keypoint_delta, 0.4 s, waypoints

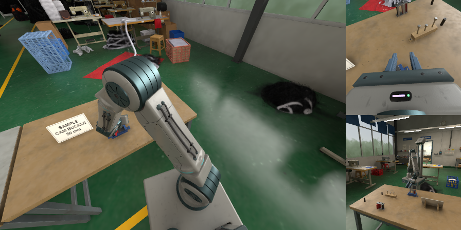R -318 555 473, -13 60 79, 99 -1 16, 34. Base. Camera 665, 0 75 66, 100 0 0

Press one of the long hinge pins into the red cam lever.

R540506640517494511519494501 B500500500
